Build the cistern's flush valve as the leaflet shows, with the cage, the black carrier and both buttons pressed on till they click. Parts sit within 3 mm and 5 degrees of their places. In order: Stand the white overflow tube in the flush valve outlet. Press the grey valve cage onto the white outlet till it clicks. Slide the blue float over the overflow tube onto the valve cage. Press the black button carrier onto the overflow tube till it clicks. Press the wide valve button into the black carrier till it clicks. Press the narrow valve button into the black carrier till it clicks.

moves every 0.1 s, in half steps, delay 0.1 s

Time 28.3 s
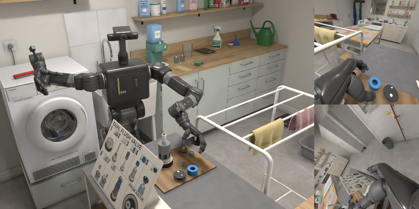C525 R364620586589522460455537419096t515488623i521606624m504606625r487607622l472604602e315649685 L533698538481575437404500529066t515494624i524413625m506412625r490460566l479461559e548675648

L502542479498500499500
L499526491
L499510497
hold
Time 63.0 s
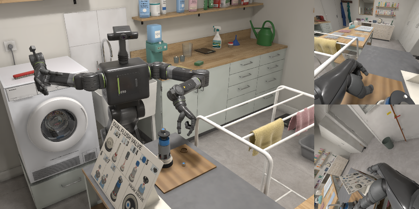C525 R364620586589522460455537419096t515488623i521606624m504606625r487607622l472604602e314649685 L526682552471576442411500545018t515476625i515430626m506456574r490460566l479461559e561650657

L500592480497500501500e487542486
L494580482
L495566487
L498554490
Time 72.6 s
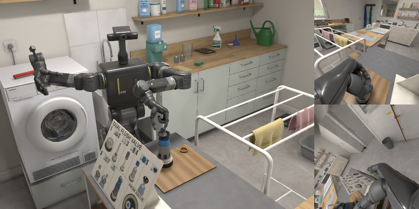C525 R364620586589522460455537419096t515488623i521606624m504606625r487607622l472604602e314649685 L495668547492577437401500512016t515475624i514431626m507457574r490459566l479461559e531641632

L508452547t500514500i501486500e522472516
L510448563e533466525
L511450581e540454534
L513454591e542450540
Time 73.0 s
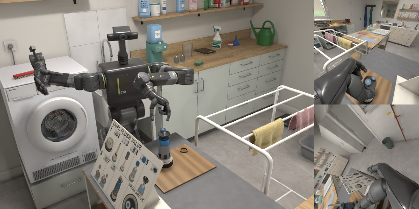C525 R364620586589522460455537419096t515488623i521606624m504606625r487607622l472604602e314649685 L496659556492577437401500512038t515490624i515416626m507457574r490459566l479461559e535637635

L513466591e537452540
L513474582e531452539
L509480569e523448538
L508482558e520446539
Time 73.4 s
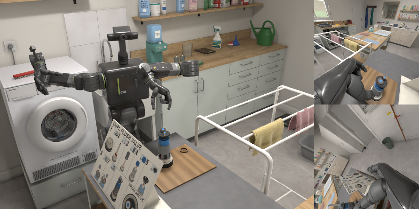C525 R364620586589522460455537419096t515488623i521606624m504606625r487607622l472604602e315649685 L498652572492577436401500512039t515491624i515416626m507457574r490459566l479461559e543628643

L507490535
hold
L504500502
hold
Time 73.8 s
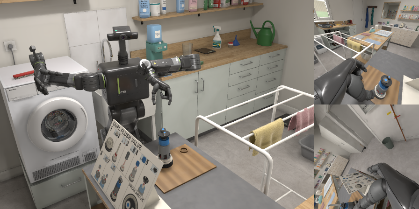C525 R364620586589522460455537419096t515488623i521606624m504606625r487607622l472604602e314649685 L499651579492577437401500512039t515491624i515416626m507457574r490459566l479461559e546621648

hold
hold
hold
hold
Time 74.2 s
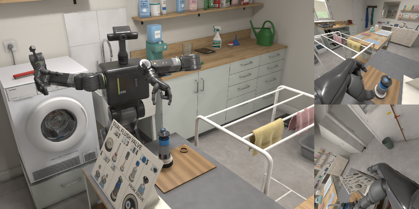C525 R364620586589522460455537419096t515488623i521606624m504606625r487607622l472604602e314649685 L499651579492577437401500512039t515491624i515416626m507457574r490459566l479461559e546621648

hold
hold
hold
hold
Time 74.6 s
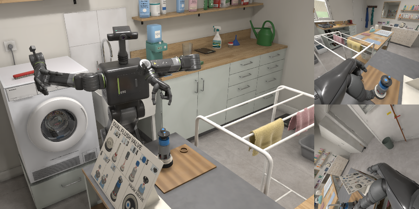C525 R364620586589522460455537419096t515488623i521606624m504606625r487607622l472604602e314649685 L499651579492577437401500512039t515491624i515416626m507457574r490459566l479461559e546621648

done
